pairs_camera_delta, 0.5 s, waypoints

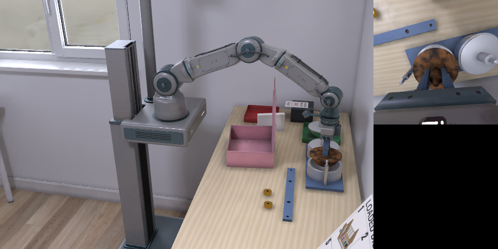R 546 102 1671, 5 90 43, 39 -41 83, 27. Base. Camera 958, -5 -90 -43

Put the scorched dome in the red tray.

position x=+2 y=-108 z=+31 rotation rx=-0.6 ry=-0.2 rz=-0.4 grip=-10 | base forward=+0 left=+0 turn_left=+0.0
